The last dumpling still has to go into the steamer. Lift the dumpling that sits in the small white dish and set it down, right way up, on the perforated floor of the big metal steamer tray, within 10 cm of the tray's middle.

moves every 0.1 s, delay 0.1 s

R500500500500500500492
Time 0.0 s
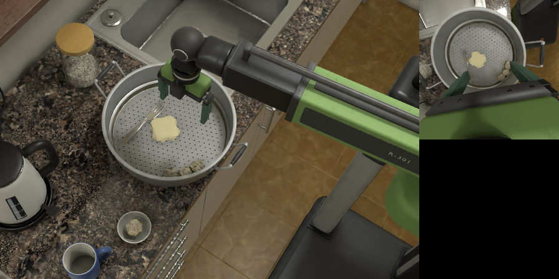C563 R510814433500600500583500444110e532746422

R498500496502497500500
R494499491506493500488
R489498484512488499500
R484496477517483499492
R480493472520479500500
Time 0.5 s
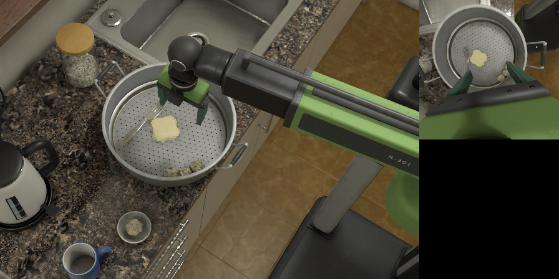C563 R508813430500600508588504452087e531746416

R478490469521477500492
R478487468521476500500
R477484466522475500491
R476481463522475501500
R476478461522475501492
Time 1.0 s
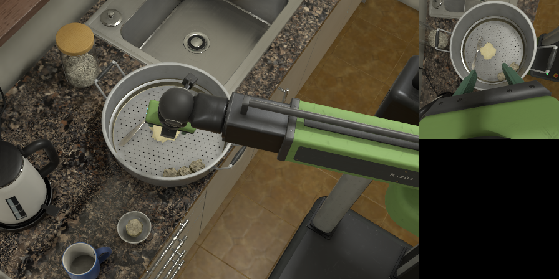C563 R499809416491593537598514488069e529746389

R476476459522475502500
R476473456522474502492
R476471453522474502500
R477469450522474502500
R478467446522474503500
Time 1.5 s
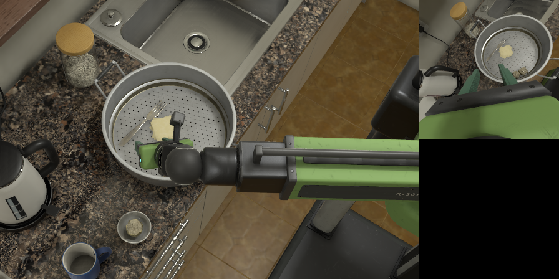C563 R489798398471577557595515529053e533746362

R480465443522474503500
R482465443521475503500
R485467445520477503500
R488472453516481503500
R492478463512485503500
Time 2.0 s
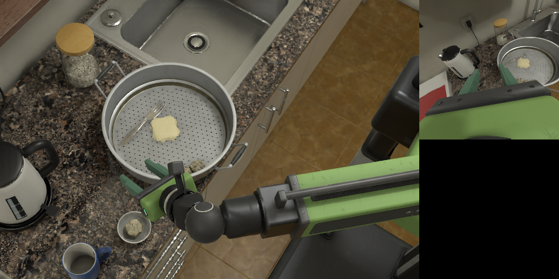C563 R483784374446556562577504563053e543746339

R495485476508490502500
R498492487
hold
hold
hold
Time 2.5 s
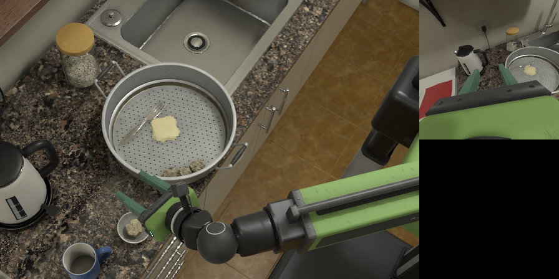C563 R481779366438549561570500572053e547746332

hold
R499502500
R499507500e499507500
R500513500e499513500
R500519500e500519500
R500524500e500523500
R500529500e499526501
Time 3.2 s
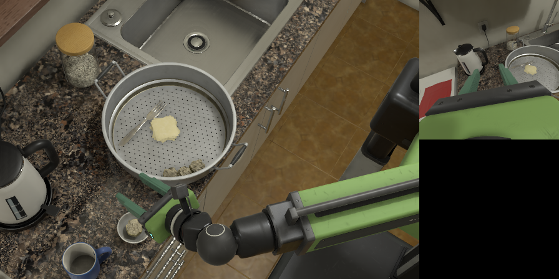C563 R481784366438549561570500572053e547752332

R500534500e498528501
R500535500e498529501
R500534500e498529501
R500532500e499529500
R500532500e499529500
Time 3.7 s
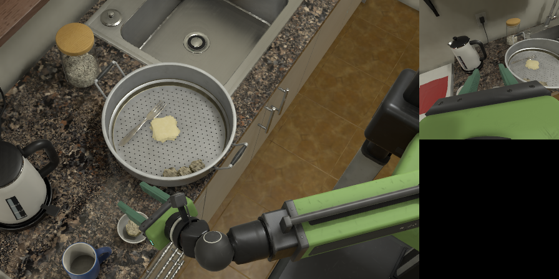C563 R481796366438550560570500572053e547762332

R500532500e499529500
R500532500e499529500
R500531499e499529500
R500531499e499529499
R500531499e499529499
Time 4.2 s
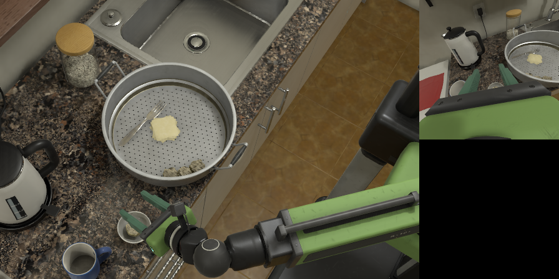C563 R481808366438551560570500572053e547774332

R500531500e499529500
R500530500e499529500
R500531500e499529500
R500532500e499529500
R500532500e499529500
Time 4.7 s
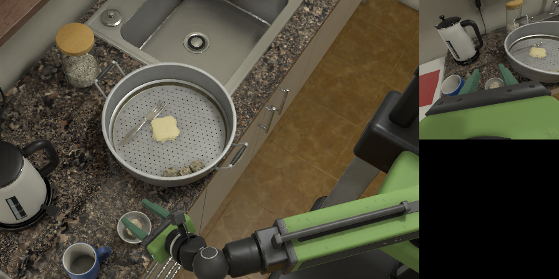C563 R481821366438550560570500572053e547787332

R500531500e499529500
R500531500e499529500
R500531500e499529500
R500531500e499529500
R500528500e500529499
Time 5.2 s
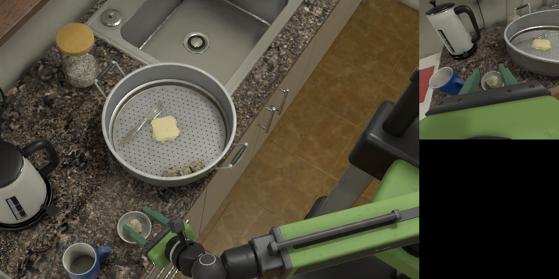C563 R481833366438550560570500572053e547799332

R500524500e501528498
R500518499e500521498
R499511500e500513499
R499505500e499506499
hold
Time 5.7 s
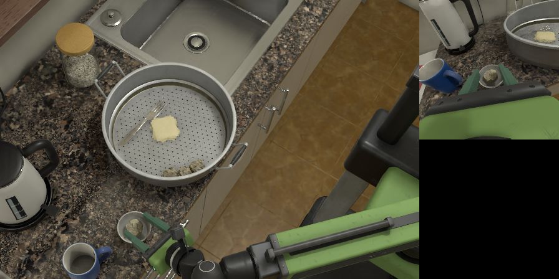C563 R481842366437549561570500572053e547809332

hold
hold
R497502503499500499497
R493505506498500498496
R491509508497500497500
R491512508496500496497
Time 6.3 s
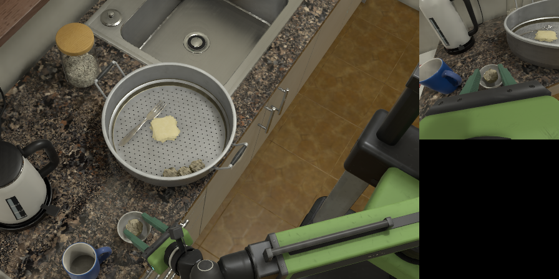C563 R480843367438550560570500572049e546810333

R493514506495500495500
R495515504495500495500
R497514502495500495500
R498512501496500496497
R499509501496500497496
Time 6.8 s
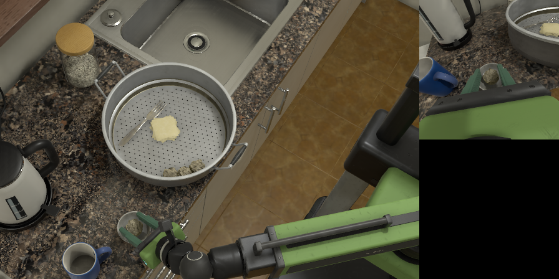C563 R477849369442558557570500572046e541810336

R500508500497500498500
R500506500498500498500
hold
R500502500499500499500
hold
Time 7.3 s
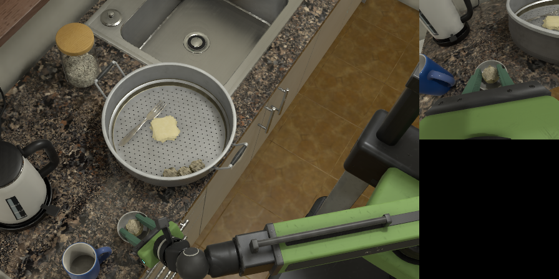C563 R477852369444562555570500572042e539810337

hold
R500501500500500499497
hold
R500500500500500499497
hold
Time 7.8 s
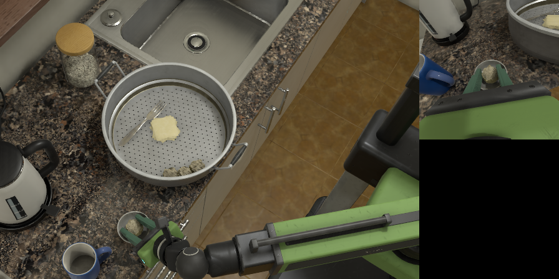C563 R477852369444563555570500572036e539810338

R500499499500500500497
hold
R500500500499500500497
R499500500
R499500500499500500497
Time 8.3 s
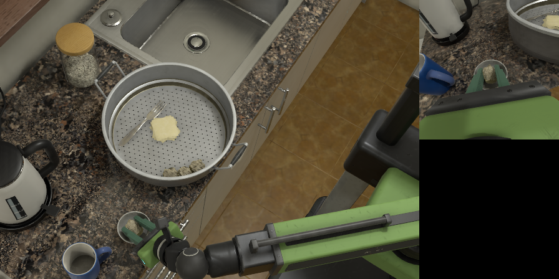C563 R477852369444562555570500572031e539810338

hold
R500500500500500500497
hold
hold
hold
R500498500
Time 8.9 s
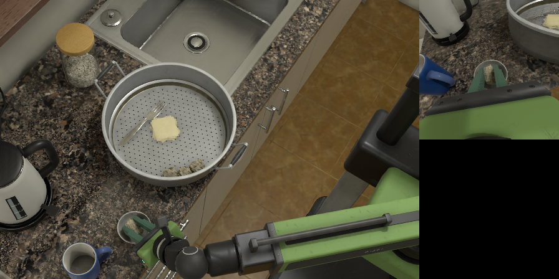C563 R477852369444563554570500572025e539810338

R500492500e501493500
R500484500e500484500
R500474499e501477499
R500467499e502473498
R500465500e502471498
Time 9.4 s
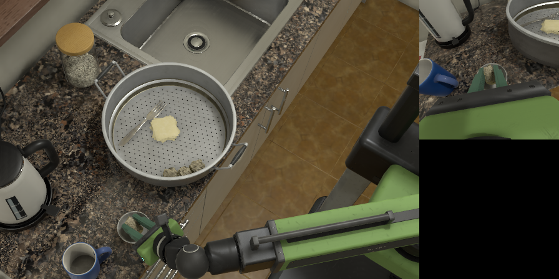C563 R477847369444563554570500572025e539806338

R500465500e502471499
R500466500e501471499
R500468500e501471500
R500471500e500471501
R500476500e498473502
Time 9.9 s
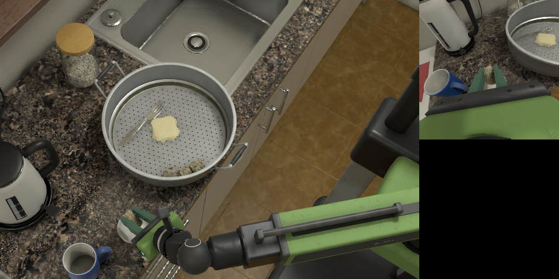C563 R477833369443561555570500572025e540793337

hold
hold
hold
hold
R502494506502501502500
R505489514504503504500
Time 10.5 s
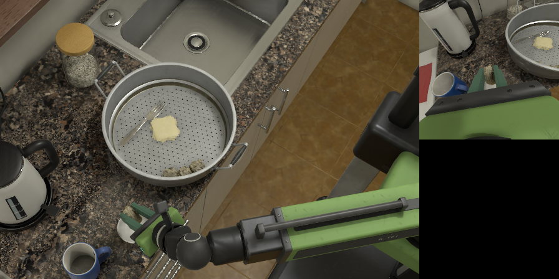C563 R477829369444563554570500572025e539786338

R510486526506506504500
R515487537505509504500
R521489548505512503500
R525491557504514503500
R527493561503515502500
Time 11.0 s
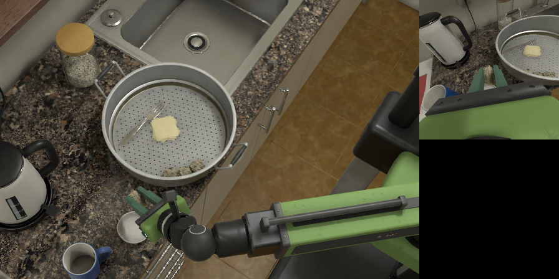C563 R481824381446556563576500565025e542786343

R528495562502516501500
R529498562501516500500
R529500562500516500500
R529502562499516500500
R529503562498517499500
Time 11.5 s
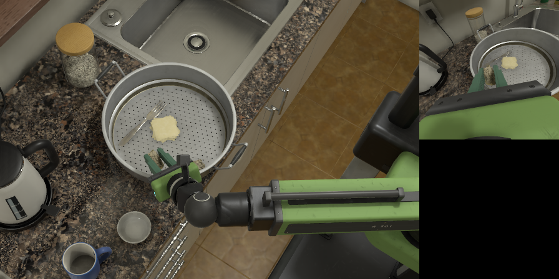C563 R492823407461554574588500547025e543786358

R529505561498517499500
R529507561497516498500
R529508560496516499500
R529510559495516499500
R526511554494515499500
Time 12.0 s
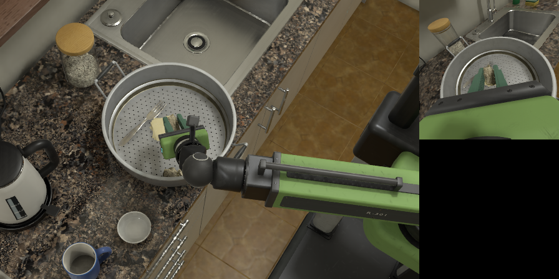C563 R503825434480558579597500525025e542786377

R523512547494513499500
R518512536493510499500
R513511525494507499500
R507508514495504500500
hold
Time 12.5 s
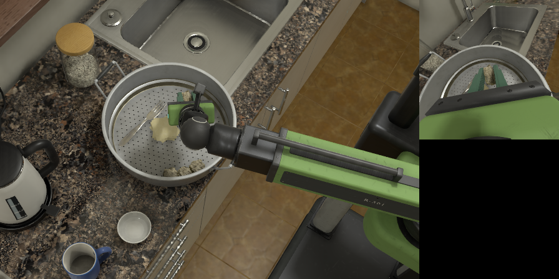C563 R512830453494565576600500508025e540786395

hold
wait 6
R500501499
R500507500e499508500
R500516500e499516500
R500526500e499524501
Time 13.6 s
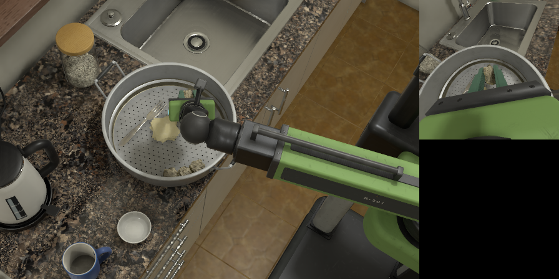C563 R512832454495567574600500506025e540787397

R499533500e499528502
R499535500e499529503
R500534500e499529502
R500532499502500500500e500529501
R500530499e500529499
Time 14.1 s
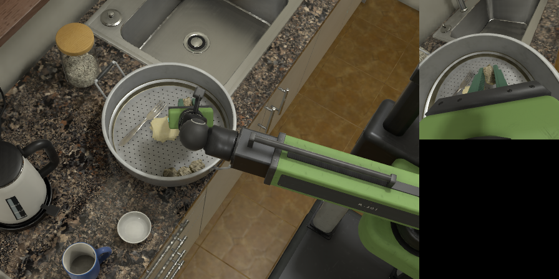C563 R512844454495568573600500506025e539798398

R500525499e500529497
R500516500
hold
hold
hold
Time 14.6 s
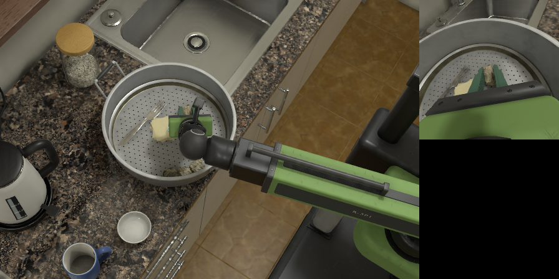C563 R512852454495567574600500506025e539808397

R500500500500500500531
hold
hold
hold
hold
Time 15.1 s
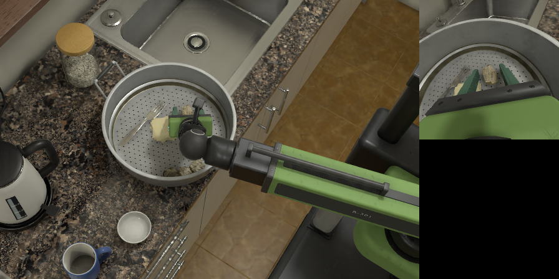C563 R512852454495567574600500506056e539808397

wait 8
R500495500e500495500
R500487500e500487500
R500477500e500479499
R500469500e500474498
R500464499e500471497
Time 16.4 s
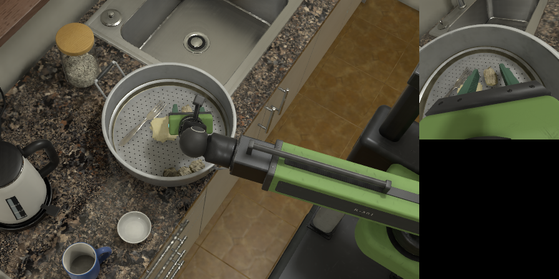C563 R512848454495566575600500506056e540804397

R500465499e500471497
R500467500e500471498
R500468500e499471500
R500469500e499471500
R500469500e499471500
